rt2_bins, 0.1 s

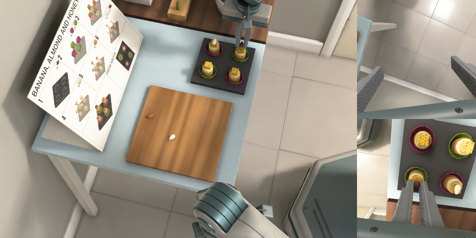R 405 -506 88, 0 0 -100, 86 -52 0, 12. L 688 78 260, 0 0 -100, 0 100 0, 128. Base. Camera 802 283 1307, -10 -44 -89, -96 27 -2

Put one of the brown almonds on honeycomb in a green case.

0 128 128 125 128 128 127 236 128 128 128 128 128 128 0 128 128 128
